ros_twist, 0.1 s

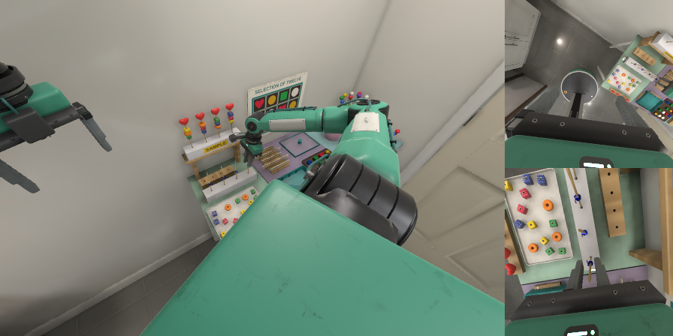R 476 -536 129, 8 19 -98, 93 -37 0, 22. L 498 -58 526, 0 0 -100, 0 -100 0, 110. Camera 101 -65 775, 39 -53 -75, -80 -59 0

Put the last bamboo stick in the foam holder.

right_twist: {linear: {x: 0.001, y: -0.004, z: 0.000}, angular: {x: 0.00, y: 0.00, z: 0.00}}
right_gripper: {position: 0.031}
left_twist: {linear: {x: 0.000, y: 0.000, z: 0.000}, angular: {x: 0.00, y: 0.00, z: 0.00}}
left_gripper: {position: 0.110}
